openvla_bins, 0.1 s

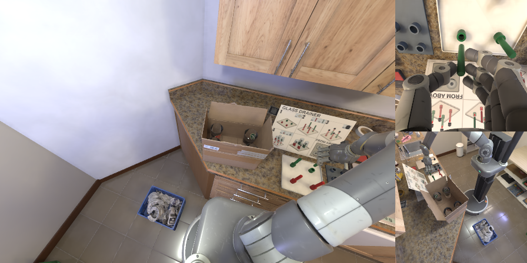R 732 161 855, 8 40 91, -95 -26 20, 14, tips 0 -20 176, 30 15 178, 0 17 178, -30 15 178. Base. Camera 1848, 0 -59 -81

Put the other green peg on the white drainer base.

126 132 128 128 128 128 19 128 128 128 128 128 128 128 128 128 128 128 128 128 128 128
